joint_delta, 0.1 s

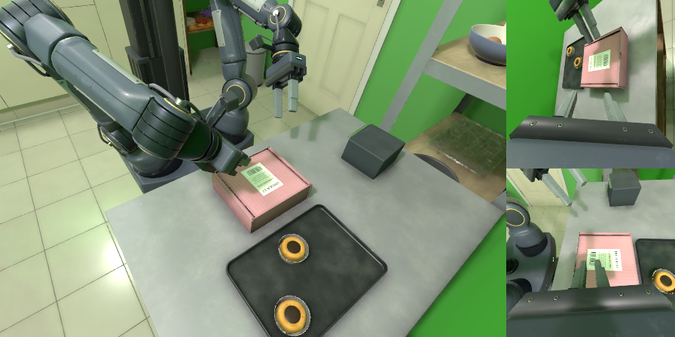R joints -9 15 2 90 -155 -77 89, 423 -62 121, -8 70 -71, 99 11 0, 15. L joints 36 -30 41 120 -143 -45 62, 377 102 159, 64 -45 -63, -70 1 -72, 50. Torso joints 310. Base. Camera 750 -317 524, -51 46 -72, 61 79 7

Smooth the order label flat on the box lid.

R522483486452498425496535 L500500500501500501500500 B500500500
